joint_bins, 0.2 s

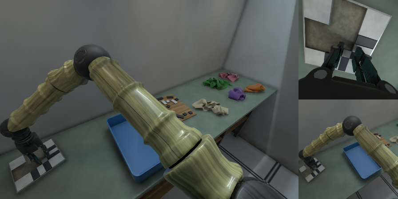R joints 111 -7 46 79 -53 -53 50, 758 214 51, 1 0 -100, 26 -97 0, 35. Torso joints 663. Base. Camera 122 -50 706, 66 -46 -60, -57 -82 0

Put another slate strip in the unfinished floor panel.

134 135 133 135 126 124 127 80 128 128 128 128
